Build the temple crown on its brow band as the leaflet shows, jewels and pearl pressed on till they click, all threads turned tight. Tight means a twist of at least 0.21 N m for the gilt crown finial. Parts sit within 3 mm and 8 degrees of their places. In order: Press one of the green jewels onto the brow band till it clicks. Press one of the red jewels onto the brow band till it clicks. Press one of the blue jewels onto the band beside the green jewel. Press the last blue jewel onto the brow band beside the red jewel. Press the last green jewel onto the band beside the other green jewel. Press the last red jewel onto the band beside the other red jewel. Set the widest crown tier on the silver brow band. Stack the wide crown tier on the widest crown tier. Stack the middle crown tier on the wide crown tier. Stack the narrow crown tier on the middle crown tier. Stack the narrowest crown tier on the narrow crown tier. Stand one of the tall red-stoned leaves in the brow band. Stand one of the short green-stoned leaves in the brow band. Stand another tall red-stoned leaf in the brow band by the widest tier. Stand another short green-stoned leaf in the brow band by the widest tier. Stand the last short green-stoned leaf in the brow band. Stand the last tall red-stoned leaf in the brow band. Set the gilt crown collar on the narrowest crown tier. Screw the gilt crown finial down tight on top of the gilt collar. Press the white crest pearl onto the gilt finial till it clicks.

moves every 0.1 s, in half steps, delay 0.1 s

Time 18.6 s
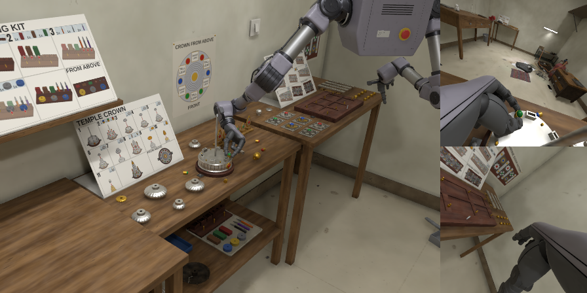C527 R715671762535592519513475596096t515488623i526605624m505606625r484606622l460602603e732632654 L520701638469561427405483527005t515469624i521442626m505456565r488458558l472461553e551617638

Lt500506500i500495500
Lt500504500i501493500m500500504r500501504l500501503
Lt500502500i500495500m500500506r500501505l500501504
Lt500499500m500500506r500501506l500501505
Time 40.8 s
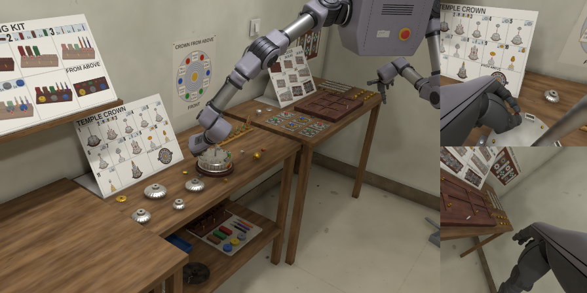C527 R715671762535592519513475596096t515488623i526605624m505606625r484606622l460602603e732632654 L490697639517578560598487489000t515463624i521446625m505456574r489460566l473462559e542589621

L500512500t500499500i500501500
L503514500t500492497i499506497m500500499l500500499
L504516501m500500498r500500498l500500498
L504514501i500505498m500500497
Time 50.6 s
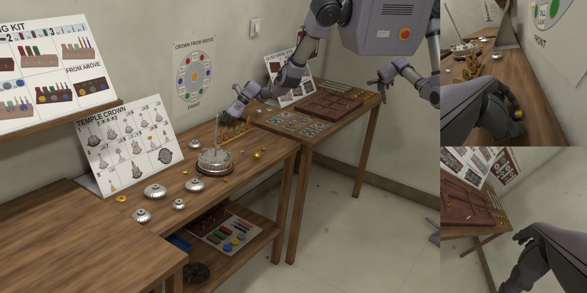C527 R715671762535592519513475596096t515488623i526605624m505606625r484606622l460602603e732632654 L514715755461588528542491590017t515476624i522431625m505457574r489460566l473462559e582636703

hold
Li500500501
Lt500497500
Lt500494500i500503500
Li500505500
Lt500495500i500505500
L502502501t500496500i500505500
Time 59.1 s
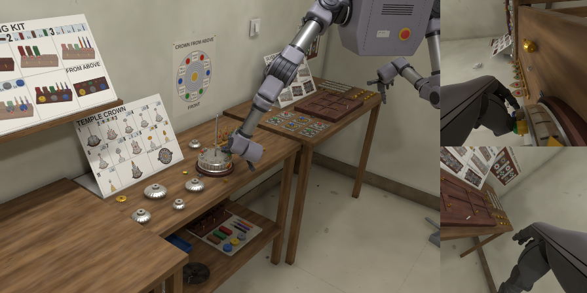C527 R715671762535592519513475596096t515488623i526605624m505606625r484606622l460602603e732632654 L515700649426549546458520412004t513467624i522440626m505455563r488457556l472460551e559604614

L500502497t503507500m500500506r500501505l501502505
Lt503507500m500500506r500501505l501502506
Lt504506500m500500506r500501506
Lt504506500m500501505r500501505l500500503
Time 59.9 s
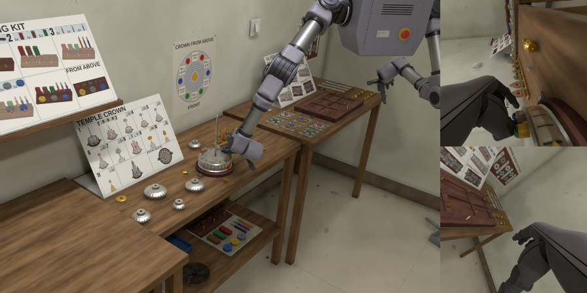C527 R715671762535592519513475596096t515488623i526605624m505606625r484606622l460602603e732632654 L515700650426550546458520411010t515471623i522435626m505457573r489460566l473462559e559603614

L499480492
L496472492
L492474491t498497500
L486486486t497495500
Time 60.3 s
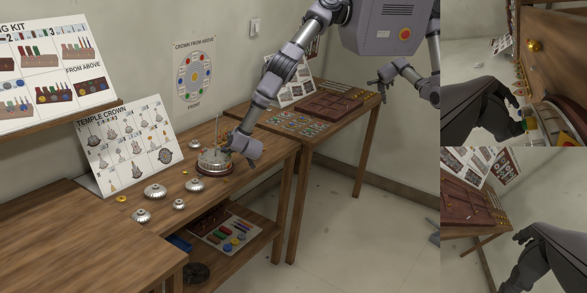C527 R715671762535592519513475596096t515488623i526605624m505606625r484606622l460602603e732632654 L514696648426549546458520412016t518477624i522435626m505456574r489460566l473462559e558599612

L487496484t497495500
hold
Lt499498500
hold
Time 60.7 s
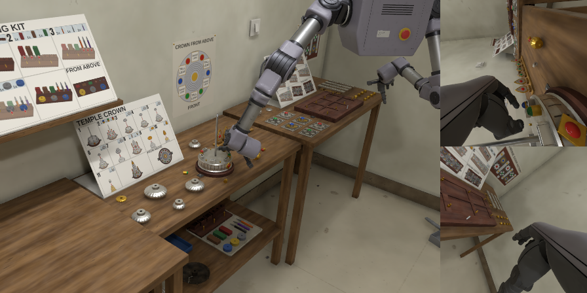C527 R715671762535592519513475596096t515488623i526605624m505606625r484606622l460602603e732632654 L512694645427549547457520412011t515472624i522435626m505456574r489460566l473462559e557599612

hold
L497502497
L495506496
L497508497
L500508500
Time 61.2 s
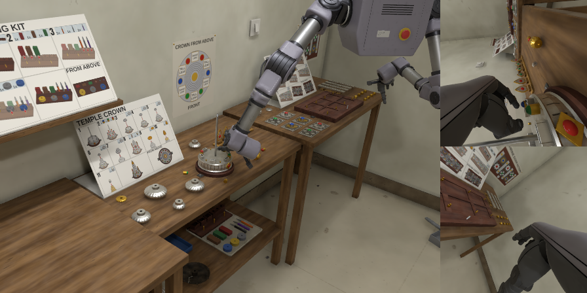C527 R715671762535592519513475596096t515488623i526605624m505606625r484606622l460602603e732632654 L512695645427549547457520412010t515471625i522435626m505456574r489460566l473462559e557600613

L499510502
L502514501i500500499
L503516500
L504518501
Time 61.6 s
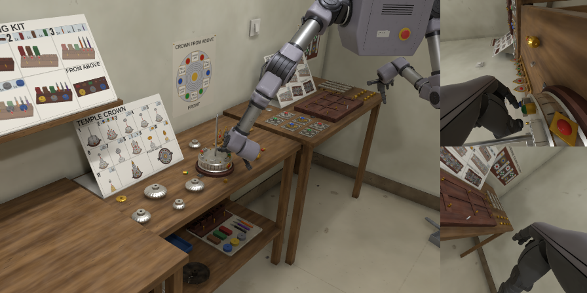C527 R715671762535592519513475596096t515488623i526605624m505606625r484606622l460602603e732632654 L511697645426548547457521412010t515471625i522436626m505456574r489460566l473462559e558602614

L503518500
Li500500501
hold
hold
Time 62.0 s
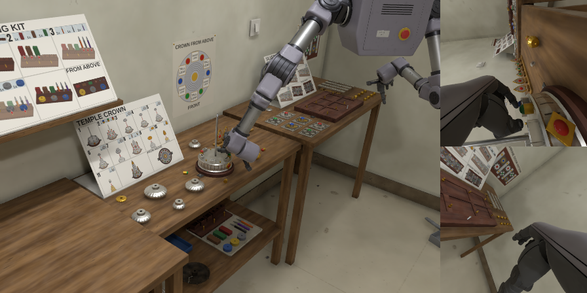C527 R715672761535592519513475596096t515488623i526605624m505606625r484606622l460602603e732632654 L511697645427548548457522413010t515471625i522435625m505456574r489460566l473462559e558604615

L504496501t500503500i500498501
L503476505496496499500t500505500i500496501
L497464529501482496500t500504500i500494501
L492462558508464491500i500497500
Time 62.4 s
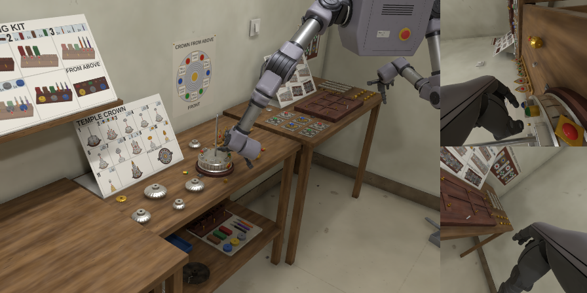C527 R715671762535592519513475596096t515488623i526605624m505606625r484606622l460602603e732633654 L512694646426549546459521411015t515474625i522433626m505456574r489460566l473462559e557600613

L504478583511456486500
L521492597511456483500i500501499
L543496600513456485500
L560498593511456486500
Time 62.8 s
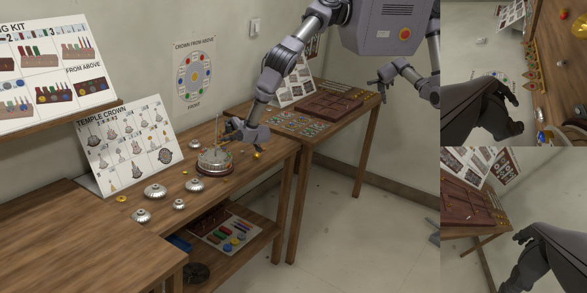C527 R715671762535592519513475596096t515488623i526605624m505606625r484606622l460602603e732632654 L513690663420555525491531405016t515475625i522432626m505456574r489460566l473462559e556593609

L577502573511456486500
L579506552511458486500
L566514530510464488500
L547522518508470491500
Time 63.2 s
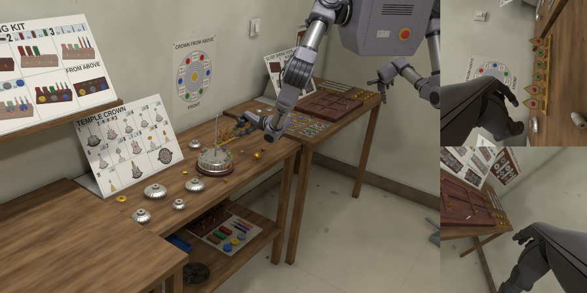C527 R715671762535592519513475596096t515488623i526605624m505606625r484606622l460602603e732632654 L528691676422562504524537410016t515476625i522432625m505456574r489460566l473462559e572602605

L523516506504484495500
L509506502503494497500
hold
hold
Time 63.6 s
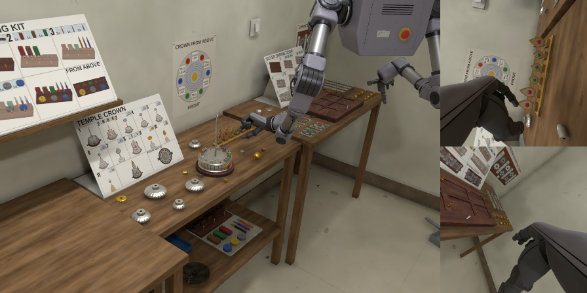C527 R715671762535592519513475596096t515488623i526605624m505606625r484606622l460602603e732632654 L533694677424565498535539415016t515476625i522432625m505456574r489460566l473462559e582609606

hold
B501500506
B504501517
B507503531
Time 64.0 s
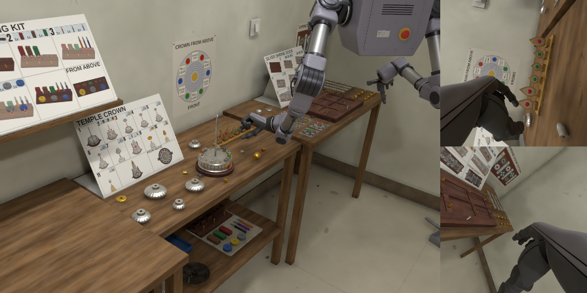C527 R714671762535592519511475596096t515488623i526605624m505606625r484606622l460602603e732632654 L533694676424565497536538415016t515476625i522432625m505456574r489460566l473462559e583609606

B510504543
B512505553
B514506562
B516507569
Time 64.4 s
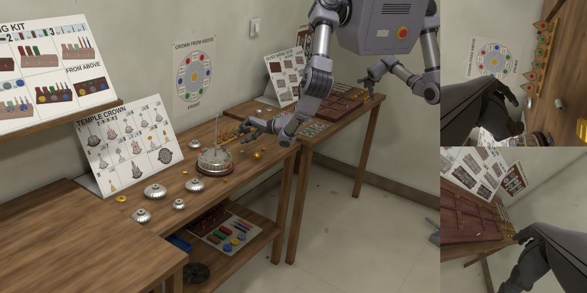C527 R699671773532592524499475597096t515488623i526605624m505606625r484606622l460602603e731632666 L531694663425565487547539420016t515476625i522432625m505456574r489460566l473462559e589609601

B517508575
B518508578
B517508579
B517507578
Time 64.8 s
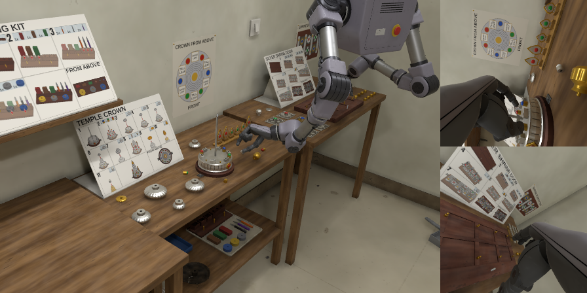C527 R671671785526592530477475594096t515488623i526605624m505606625r484606622l460602603e726632688 L532694641430565471563538433016t515476625i522432625m505456574r489460566l473462559e601609593

B516507574
B516507571
B514506563
B512505553
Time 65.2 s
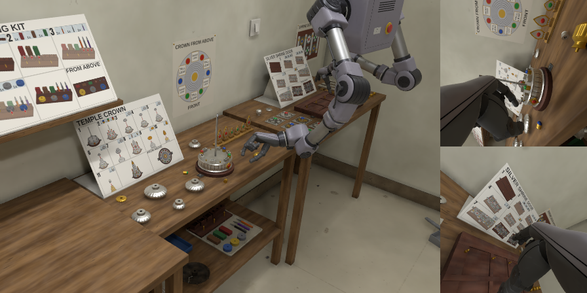C527 R645671791520592535459475588096t515488623i526605624m505606625r484606622l460602603e717632709 L536694622437565458575539446016t515476625i522432625m505456574r489460566l473462559e616609588

B510504544
B507503531
B504501518
hold
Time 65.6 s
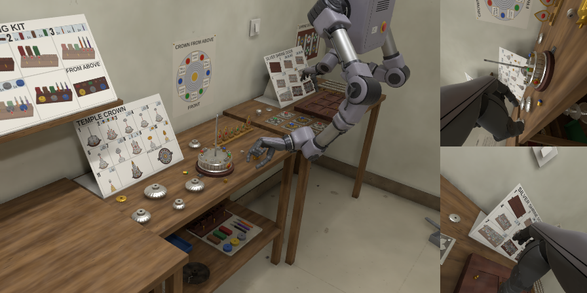C527 R626671792514592537448475582096t515488623i526605624m505606625r484606622l460602603e709632720 L542694610443565450582539457016t515476625i522432625m505456574r489460566l473462559e625609587

hold
hold
hold
hold
L482492501508490490500
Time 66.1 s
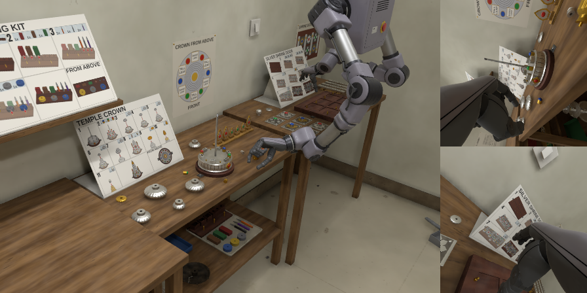C527 R626671792514592537447475581096t515488623i526605624m505606625r484606622l460602603e709632721 L542694609443565449582539458016t515476625i522432625m505456574r489460566l473462559e626609587

L462488501517480481500
L433502502520474474500
L418522505521472472500
L406532507521472472500
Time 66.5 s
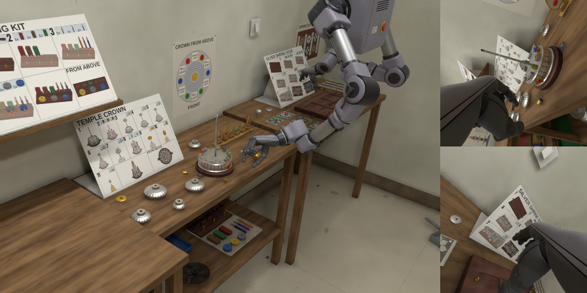C527 R626671792514592537447475581096t515488623i526605624m505606625r484606622l460602603e709632721 L535694609458575450590532471016t515476625i522432625m505456574r489460566l473462559e621609586

L407534505521472472500
L429538503520476474500
L456536502516480479500
L480524500508488488500
